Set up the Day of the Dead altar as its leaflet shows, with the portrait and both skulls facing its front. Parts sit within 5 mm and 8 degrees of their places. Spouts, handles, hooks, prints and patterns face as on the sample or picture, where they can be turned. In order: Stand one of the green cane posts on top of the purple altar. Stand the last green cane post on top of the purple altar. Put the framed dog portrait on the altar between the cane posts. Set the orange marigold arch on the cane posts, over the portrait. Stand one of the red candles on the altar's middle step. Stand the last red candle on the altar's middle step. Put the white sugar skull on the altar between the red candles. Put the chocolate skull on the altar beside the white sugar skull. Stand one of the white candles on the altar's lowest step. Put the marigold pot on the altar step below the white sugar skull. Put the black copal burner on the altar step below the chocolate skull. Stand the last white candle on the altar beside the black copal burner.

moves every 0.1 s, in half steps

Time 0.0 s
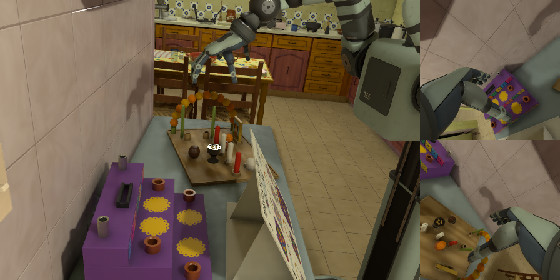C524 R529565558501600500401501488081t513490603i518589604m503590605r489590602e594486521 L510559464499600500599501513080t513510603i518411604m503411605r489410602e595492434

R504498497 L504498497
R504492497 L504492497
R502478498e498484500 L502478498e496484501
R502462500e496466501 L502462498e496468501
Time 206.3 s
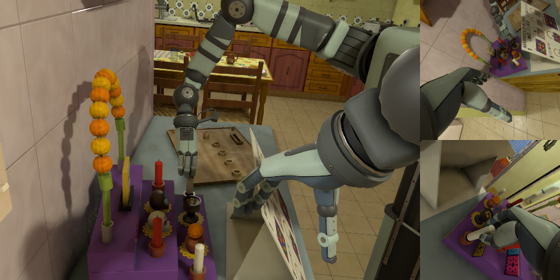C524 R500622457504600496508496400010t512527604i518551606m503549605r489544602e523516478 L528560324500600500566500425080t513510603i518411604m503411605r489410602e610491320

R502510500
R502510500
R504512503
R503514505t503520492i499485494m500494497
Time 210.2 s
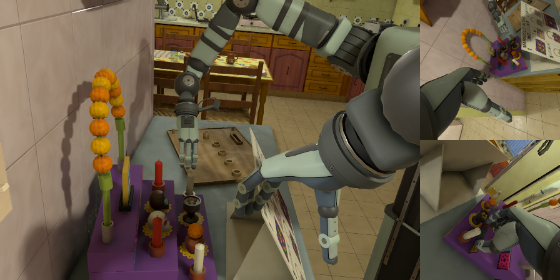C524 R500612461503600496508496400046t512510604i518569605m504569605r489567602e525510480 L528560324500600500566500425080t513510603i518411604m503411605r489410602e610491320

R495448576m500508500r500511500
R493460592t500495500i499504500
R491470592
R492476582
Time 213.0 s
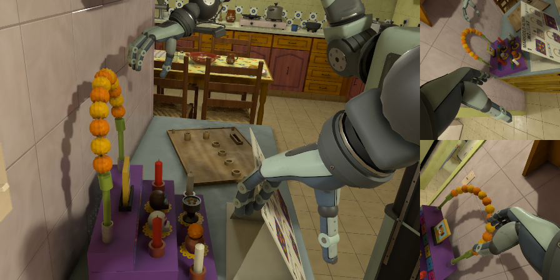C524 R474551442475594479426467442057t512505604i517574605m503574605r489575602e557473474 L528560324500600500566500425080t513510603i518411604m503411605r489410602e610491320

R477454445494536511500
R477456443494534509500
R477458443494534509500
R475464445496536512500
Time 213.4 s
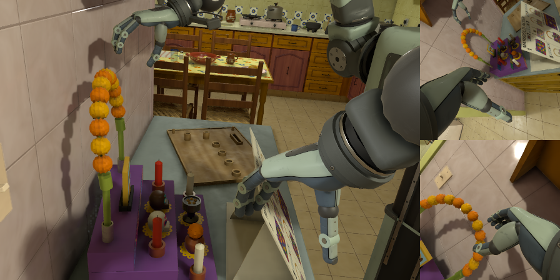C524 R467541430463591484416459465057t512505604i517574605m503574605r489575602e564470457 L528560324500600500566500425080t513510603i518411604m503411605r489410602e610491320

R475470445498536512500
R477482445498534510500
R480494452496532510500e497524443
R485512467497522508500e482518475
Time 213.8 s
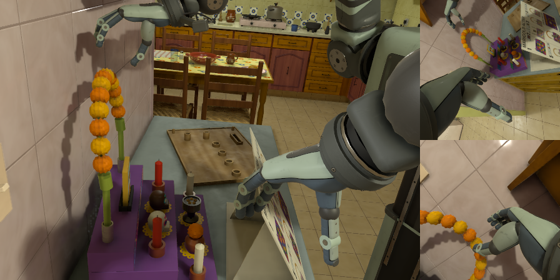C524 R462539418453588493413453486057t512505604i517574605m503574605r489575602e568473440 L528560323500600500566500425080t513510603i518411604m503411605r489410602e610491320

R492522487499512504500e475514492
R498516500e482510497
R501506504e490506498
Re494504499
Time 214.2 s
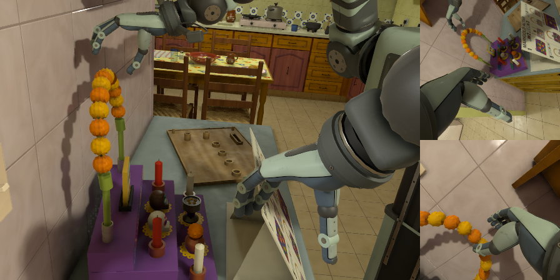C524 R461542417452588494413452489057t512505604i517574605m503574605r489575602e565475439 L528560324500600500566500425080t513510603i518411604m503411605r489410602e610491320

hold
hold
hold
R499500504
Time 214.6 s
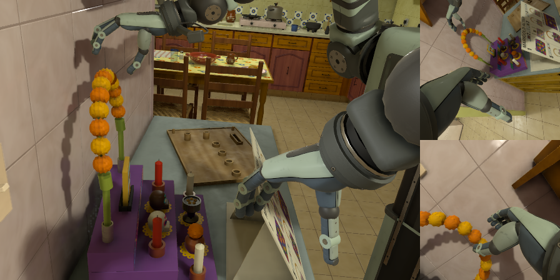C524 R461542417452588495413452489057t512505604i517574605m503574605r489575602e565475440 L528560323500600500566500425080t513510603i518411604m503411605r489410602e610491320

R499500506
hold
hold
hold
R499510504t500504500i500496500m500496500r500497500
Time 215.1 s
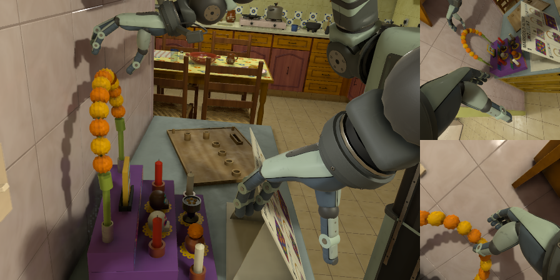C524 R461542417452588494413452489057t512505604i517574605m503574605r489575602e565475440 L528560324500600500566500425080t513510603i518411604m503411605r489410602e610491320

R495522503t500505500i500495500m500495500r500495500
R488530502t500505500i500495500m500495500r500495500
R484532501t500504500i500498500m500499500r500496500
R488528502t501512499i500494500m500497500r500498500
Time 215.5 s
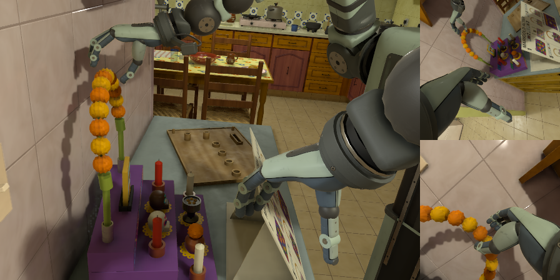C524 R458548417452588495413452489047t512510604i517569605m504569605r489569602e560478438 L528560324500600500566500425080t513510603i518411604m503411605r489410602e610491320

R491520503t500501500i500499500m500499500
hold
R502500502
hold
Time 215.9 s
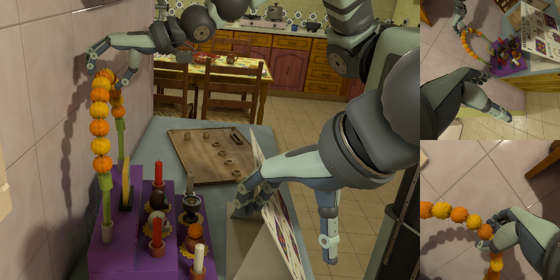C524 R457551417452588495413452489044t512512604i517567605m504568605r489569602e558479438 L528560324500600500566500425080t513510603i518411604m503411605r489410602e610491320

hold
R504500503t500501500i500498500m500498500r500498500
R506500503t500505500i500495500m500495500r500495500
R510498504t500509500i500491500m500492500r500492500
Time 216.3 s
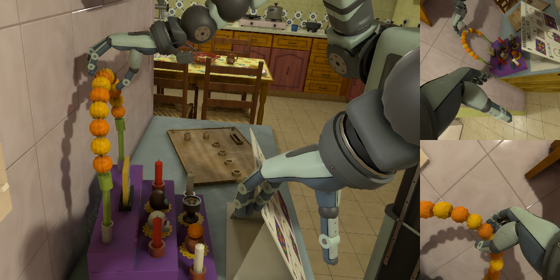C524 R457551417452588495413452489041t512512604i517566605m504567605r489567602e558479438 L528560323500600500566500425080t513510603i518411604m503411605r489410602e610491320

R512496504t500511500i500489500m500490500r500489500
R513496504t500502500i500499500m500499500r500494500
R512498504t501505499i500497499m500499500r500495500
R508498503t501510497i500495498m500499499
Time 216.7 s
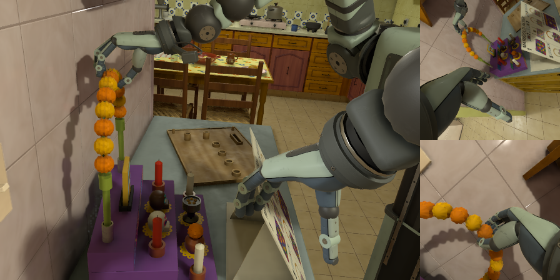C524 R459551417452588495413452489030t512518605i517560605m504561605r489558602e560478438 L528560324500600500566500425080t513510603i518411604m503411605r489410602e610491320

R506498503t501513497i500493498m500497499
R506498503t501513497i500492498m500496499
Rr500497499
Ri500491498
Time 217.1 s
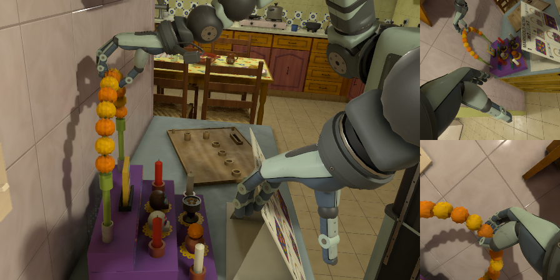C524 R460551417452588495413452489026t512521604i518559605m504558605r489557602e560478438 L528560324500600500566500425080t513510603i518411604m503411605r489410602e610491320

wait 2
R502500502t501513497i499492499
R502502502
R502504502
R502506502
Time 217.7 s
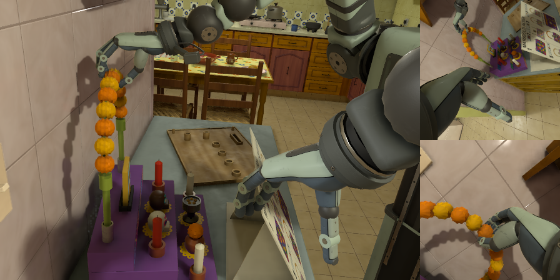C524 R460551417452587494413451489025t512521604i517559605m503558605r489556602e560478438 L528560324500600500566500425080t513510603i518411604m503411605r489410602e610491320

hold
R501506504
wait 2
R501502504
R501500504
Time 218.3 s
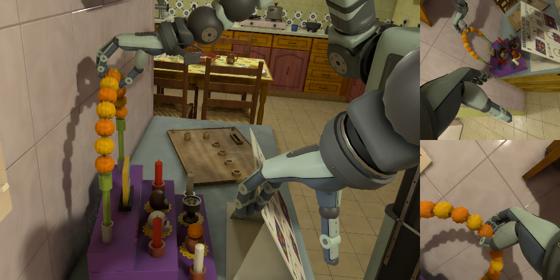C524 R460551417452587495413451489025t512521604i517559605m503559605r489556602e560478438 L528560323500600500566500425080t513510603i518411604m503411605r489410602e610491320

R501496504
hold
R502496502
hold
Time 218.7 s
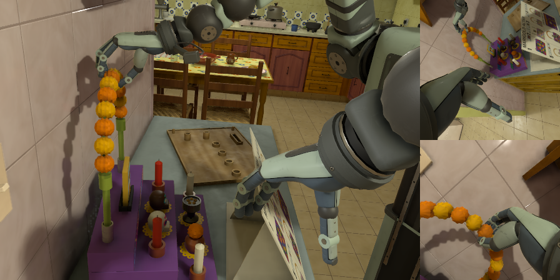C524 R460551417452588495413452489025t512521604i517559606m503559605r489556602e560478438 L528560324500600500566500425080t513510603i518411604m503411605r489410602e610491320

R504496503
hold
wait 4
R504496503
hold
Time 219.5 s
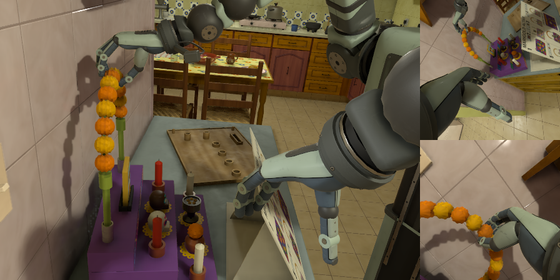C524 R460550417452588495413452489025t512521604i517559606m503559605r489556602e561478438 L528560324500600500566500425080t513510603i518411604m503411605r489410602e610491320

hold
hold
R502502502t502516496i500489497m500496499
R502504502t502517495i500488497m500495499
R502506502t503519495i500487497m500494499
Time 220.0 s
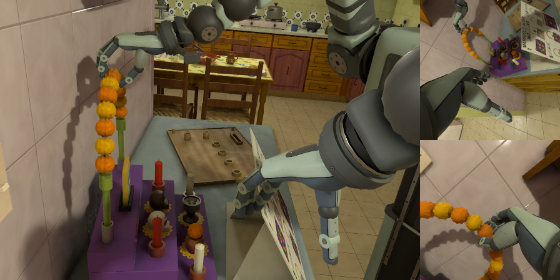C524 R460551417452588495413452489025t512521604i518558605m503558605r489556602e560478438 L528560324500600500566500425080t513510603i518411604m503411605r489410602e610491320

R504508503
R504510503
R502514502e485506506
Re485506508
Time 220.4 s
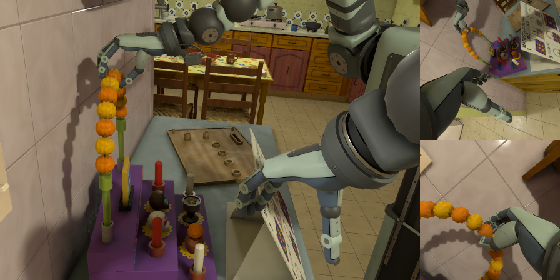C524 R460551417451587494414451489024t512522604i518559606m503558605r489557602e560478438 L529560323500600500566500425080t513510603i518411604m503411605r489410602e610491320

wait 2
Rt502516495i499486496m501494498
Rt502512497i499490497m501495498
R504506503t501504499i500496499m500498499r500499500
R504500503t501500500i500501500m499500500r500501500
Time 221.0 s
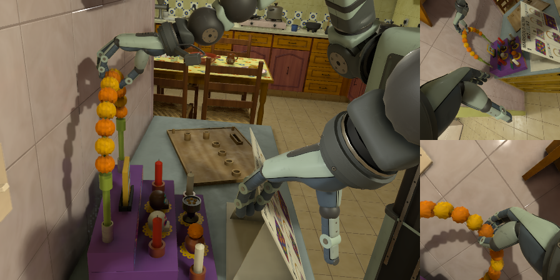C524 R460551417451587495413451489025t512521604i518559605m503558605r489557602e559478439 L528560324500600500566500425080t513510603i518411604m503411605r489410602e610491320

R504498503t500499500m500501500
Ri500501500m500501500r500502500
Ri500501500m500502500
Rt500498500i500503500m500503500r500503500
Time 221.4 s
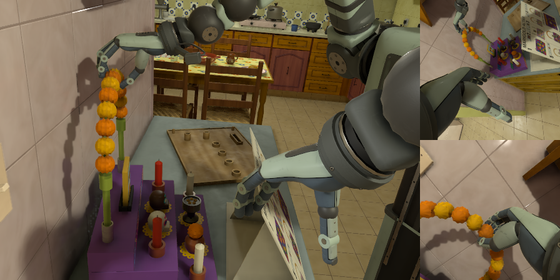C524 R460551417452588495413452489028t512520604i518561606m503560605r489559602e560478439 L528560324500600500566500425080t513510603i518411604m503411605r489410602e610491320

Rt500493500i500507500m500507500r500507500
Rt500490500i500508500m500509500r500510500
Rt500488500i499509500m500511500r500512500
Rt500491500i499507500r500510500
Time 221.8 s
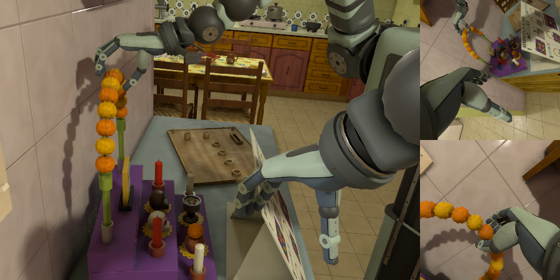C524 R460551417452588495413452489046t512511604i518569606m503569605r489568602e560478439 L528560324500600500566500425080t513510603i518411604m503411605r489410602e610491320

hold
hold
hold
hold
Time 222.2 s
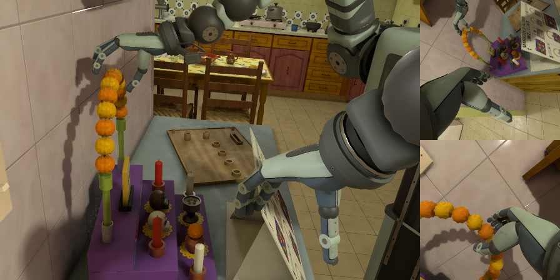C524 R460551417452588495413452489055t512506604i517573606m503574605r489574602e560478439 L528560324500600500566500425080t513510603i518411604m503411605r489410602e610491320

hold
hold
R508490503
R513478504
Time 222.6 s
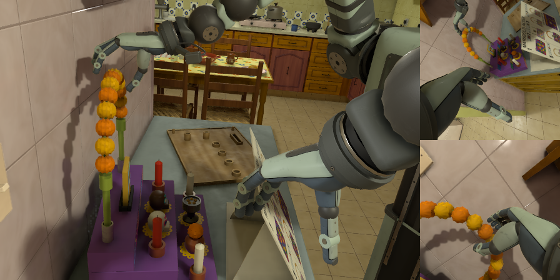C524 R461550417452588495413452489055t512506604i517573606m503574605r489574602e561477439 L528560324500600500566500425080t513510603i518411604m503411605r489410602e610491320

R521466506
R529460507
R547462508e540474517
R565468511e546470530
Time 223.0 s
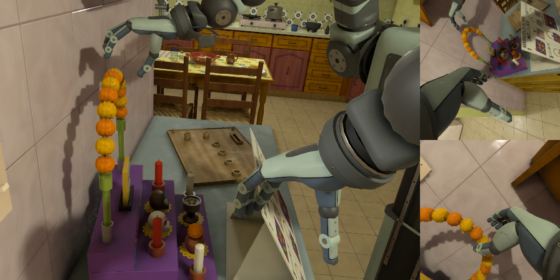C524 R468542418452588494413452489055t512506604i517573606m503574605r489574602e569472442 L528560324500600500566500425080t513510603i518411604m503411605r489410602e610491320

R577480513e553474525
R581494514e549480524
R579500513e526480551
R573500512e484484593
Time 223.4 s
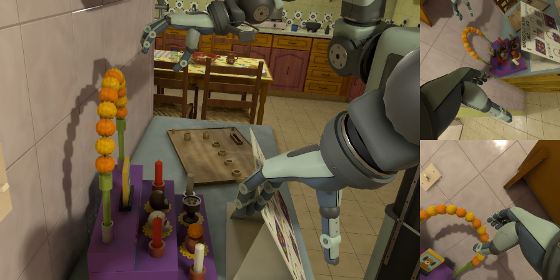C524 R485540420452588494413452489055t512506604i517573606m503574605r489574602e579466451 L528560323500600500566500425080t513510603i518411604m503411605r489410602e610491320

R557498512500500500500e469492588
R539496511e474502557
R519498505e484504522
Re491502503
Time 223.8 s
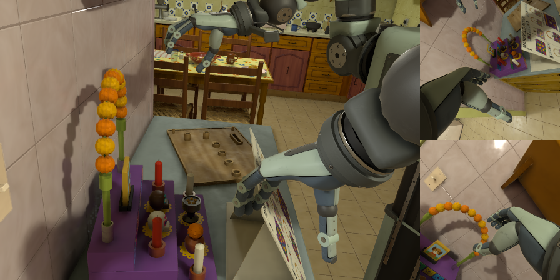C524 R494540422452588494413452489055t512506604i517573606m503574605r489574602e575465465 L528560324500600500566500425080t513510603i518411604m503411605r489410602e610491320

hold
hold
hold
R501500504
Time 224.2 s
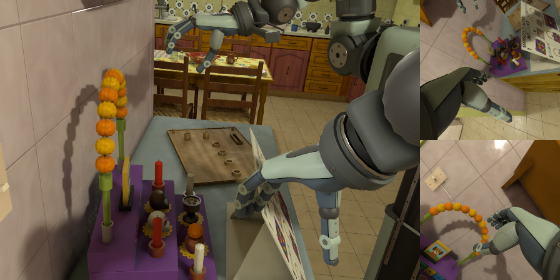C524 R494540421452588494413452489055t512506604i517573606m503574605r489574602e575465465 L528560323500600500566500425080t513510603i518411604m503411605r489410602e610491320

hold
hold
hold
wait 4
R502498502500500502500
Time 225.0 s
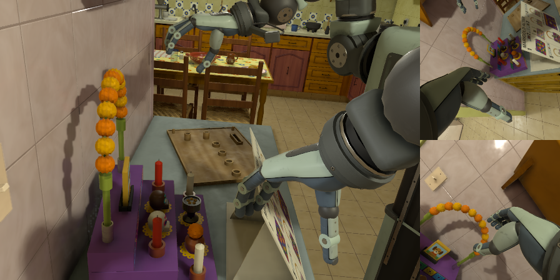C524 R494540421452588494413452489055t512506604i517573606m503574605r489574602e575465465 L528560324500600500566500425080t513510603i518411604m503411605r489410602e610491320

hold
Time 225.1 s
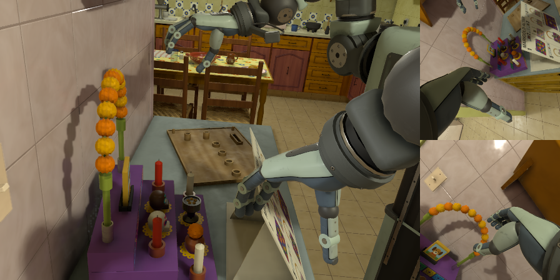C524 R494540421452587494413451489055t512506604i517573606m503574605r489574602e575465465 L528560324500600500566500425080t513510603i518411604m503411605r489410602e610491320

R504500503
done
